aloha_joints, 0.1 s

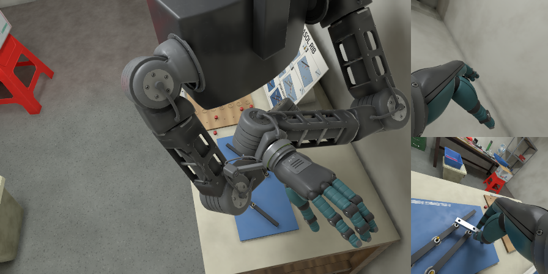R joints 33 -2 -114 95 70 -89 -98, -6 41 53, -2 -4 -100, -87 -49 4, 1, tips 15 36 125, 16 60 126, 7 44 71, -10 41 62. L joints 53 -6 -80 111 -43 -104 65, 446 -154 505, 84 0 -55, -55 0 -84, 96, tips 15 12 123, 21 -106 124, 4 -106 125, -13 -107 122. Torso joints 536. Base. Camera 507 -376 1048, -52 25 -82, 56 82 -11
[0.923, -0.105, -1.404, 1.940, -0.744, -1.811, 1.129, 1.00, 0.015, 0.012, 0.123, 0.021, -0.106, 0.124, 0.004, -0.106, 0.125, -0.013, -0.107, 0.122, 0.581, -0.035, -1.987, 1.657, 1.224, -1.561, -1.708, 0.01, 0.015, 0.036, 0.125, 0.016, 0.060, 0.126, 0.007, 0.044, 0.071, -0.010, 0.041, 0.062, 0.536, 0.000, 0.000, 0.000]

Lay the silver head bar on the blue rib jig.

[0.922, -0.105, -1.405, 1.939, -0.744, -1.811, 1.130, 1.00, 0.015, 0.012, 0.123, 0.021, -0.106, 0.124, 0.004, -0.106, 0.125, -0.013, -0.107, 0.122, 0.556, -0.031, -1.969, 1.645, 1.199, -1.590, -1.735, 0.00, 0.015, 0.039, 0.124, 0.016, 0.056, 0.125, 0.007, 0.044, 0.071, -0.010, 0.041, 0.062, 0.536, 0.000, 0.000, 0.000]
